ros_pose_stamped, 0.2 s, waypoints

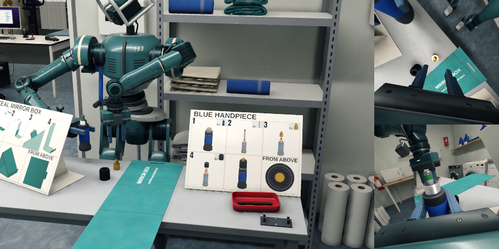R 433 -83 147, 43 90 0, 90 -43 0, 42. L 461 49 132, -1 0 -100, -53 85 1, 42. Base. Camera 2029 548 745, -94 -13 -32, -14 99 1
right_pose: {position: {x: 0.4327, y: -0.0825, z: 0.1474}, orientation: {x: -0.597, y: -0.377, z: -0.600, w: 0.377}}
right_gripper: {position: 0.0416}
left_pose: {position: {x: 0.4612, y: 0.0489, z: 0.1322}, orientation: {x: 0.274, y: -0.962, z: -0.003, w: 0.006}}
left_gripper: {position: 0.0425}
base: {forward: 0.0000, left: 0.0000, turn_left: 0.000}

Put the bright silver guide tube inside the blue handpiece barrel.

right_pose: {position: {x: 0.4324, y: -0.0825, z: 0.1484}, orientation: {x: -0.596, y: -0.377, z: -0.600, w: 0.377}}
right_gripper: {position: 0.0317}
left_pose: {position: {x: 0.4641, y: 0.0441, z: 0.0949}, orientation: {x: 0.299, y: -0.954, z: -0.002, w: 0.002}}
